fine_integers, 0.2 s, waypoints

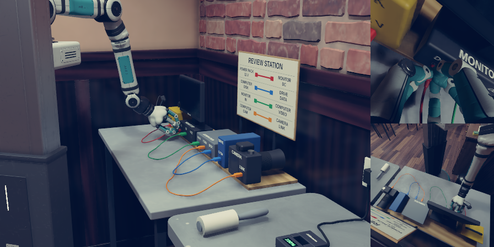R 640 -316 52, 42 -68 -60, -91 -33 -26, 3, tips 0 -7 141, 8 -2 141, 5 7 140, -3 13 144, -11 -8 144. Base. Camera -1182 -823 550, 94 24 -24, 25 -97 -1
63954,-31646,5193,20080,-16115,12036,304,0,-725,14147,810,-219,14101,474,681,14025,-341,1256,14353,-1092,-810,14360,0,0,0

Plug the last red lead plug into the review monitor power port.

64552,-32395,5322,20024,-16119,12105,1584,0,1057,12755,-1781,574,11812,-1019,-1413,11845,1157,-1636,11567,1906,794,11565,0,0,0
